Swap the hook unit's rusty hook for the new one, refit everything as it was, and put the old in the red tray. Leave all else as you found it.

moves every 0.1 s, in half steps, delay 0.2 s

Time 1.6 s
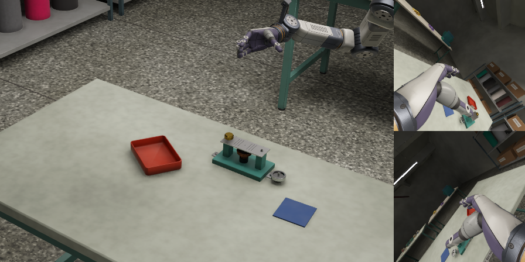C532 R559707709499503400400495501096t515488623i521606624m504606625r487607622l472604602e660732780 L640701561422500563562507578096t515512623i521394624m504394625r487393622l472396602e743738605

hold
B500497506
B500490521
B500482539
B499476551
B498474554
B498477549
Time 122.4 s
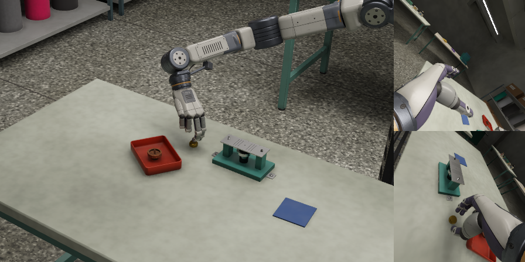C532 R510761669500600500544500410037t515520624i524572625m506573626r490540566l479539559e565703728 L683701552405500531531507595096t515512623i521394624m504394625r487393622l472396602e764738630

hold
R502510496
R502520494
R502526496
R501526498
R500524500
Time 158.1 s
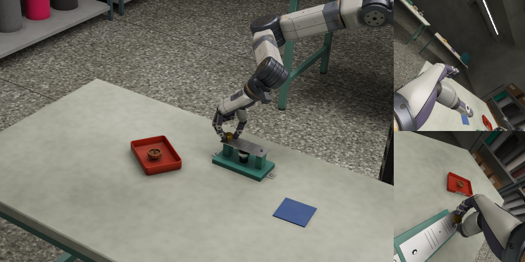C532 R535750651500600499403500525020t515529624i524564626m507564625r490542557l478542552e567706730 L683701552405500531531507595096t515512623i521394624m504394625r487393622l472396602e764738630

R500500500501472498500t501495500i500505500m500505500
R502500501501428498500t500494500i499508500m500507500r500498503l500500501e522504561
R502500501500398500500i499505499m500507500r500499505l501497503
R500500504499386502500t499498500m500503500r500499504l501499503
R498498504499382502500
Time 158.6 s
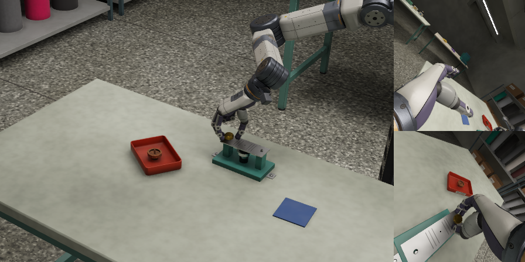C532 R536750651501600500403501478034t516523624i524572625m506572625r490541561l478540554e570706737 L683701552405500531531507595096t515512623i521394624m504394625r487393622l472396602e764738630

R497498501499390502500i500499500r500500502l500500502
R497500501500398500500r500500502
R497502501498404499500r500500502l500500502
R497500501498406499500r500500502l500500502
R498498499497408501500r500500502
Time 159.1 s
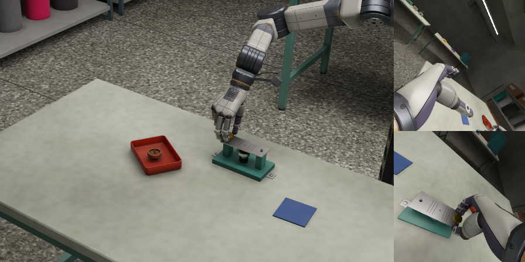C532 R535750652501600501459501409034t515523624i523571625m506572625r490541564l478540557e574701750 L683701552405500531531507595096t515512623i521394624m504394625r487393622l472396602e764738630

R498498499497406501500l500500502
R499500497498402499500r500499501l501500501
R499500497498398499500l501500501
R502500496500396500500
R501500498500406500500l500499501e454436424
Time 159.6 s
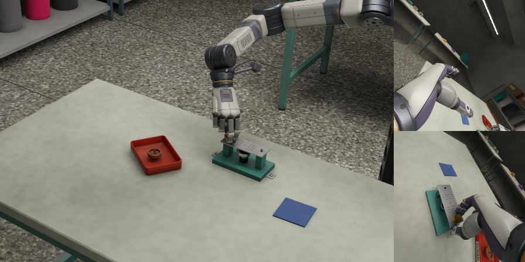C532 R535750651500600500542500409034t515523624i523571625m506572625r490540566l479540559e567696741 L683701552405500531531507595096t515512623i521394624m504394625r487393622l472396602e764738630

R498498499500430500500
R499498502500452500500
R501498503500462500500e487480464
R498500504500464500500
R499502502500464500500e499538467
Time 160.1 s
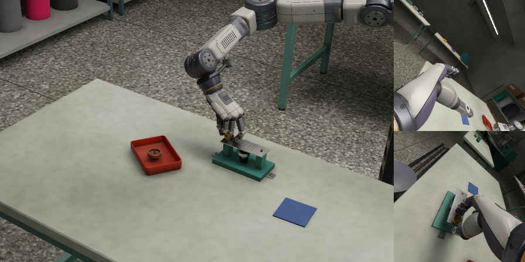C532 R535750651500600500580500440034t515523624i523571625m506572625r490540566l478539560e559684726 L683701552405500531531507595096t515512623i521394624m504394625r487393622l472396602e764738630

R501502498500460500500t500504500i500496500m500496500
R501502498500446500500e506564444
R501500498500430500500m500496500
R502500496500430500500t500503500i500496500m500496500
R502498496502456501500t500503500i500496500m500496500
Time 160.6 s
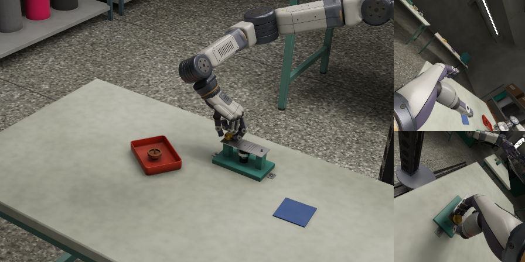C532 R535750651500600499599500487026t515526624i523567625m506568625r490540566l478539560e560696714 L683701552405500531531507595096t515512623i521394624m504394625r487393622l472396602e764738630

R501498498502484501500t500503500m500496500
Rt500503500i500499500m500499500
Rt501515496i499494498m499494498r500501498l501501498
Rt502520493i499491497m499492496r500500497
R500500500500518500500t502517494i499492497l501501497e497488518
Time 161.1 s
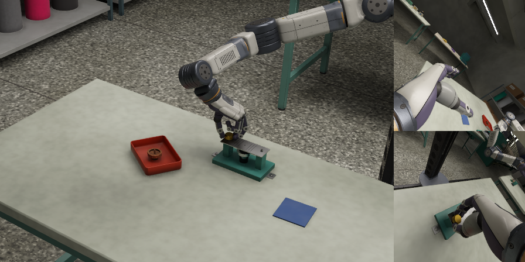C532 R535750651500600500600500500020t515529624i523564625m506564625r490540566l478539559e561698709 L683701552405500531531507595096t515512623i521394624m504394625r487393622l472396602e764738630

R501500503500546500500t502516495i499492498m500491497r500500497
R501500503500566500500m500492498r500500497l500500498
R501498503500568500500t502517495i499492498m500492497l500500498
R499498502500556500500t502518495i499492498m500491497r500500497l500500498e494444554
R500500500500544500500e497450542
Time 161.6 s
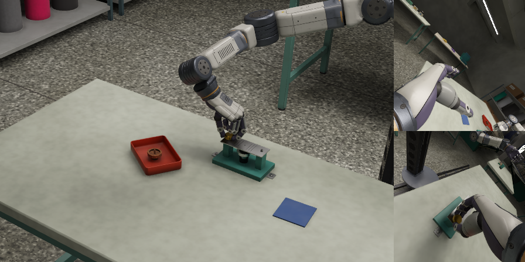C532 R535750651500600500593500462017t514530624i524562625m506563625r490540561l479540556e560692719 L683701552405500531531507595096t515512623i521394624m504394625r487393622l472396602e764738630

R503500499500540500500t503515495i499494498m500493497r500501497l500501498e503472538
R503500499500538500500t503512497m500494498r500501497l500501498e511506540
R500500500498538499500t503510497i499496499m500496498l500501498
R502500501500552500500t503510498i499498500m500496499r500501498l500501498e531564550
R502502501500580500500t502509498
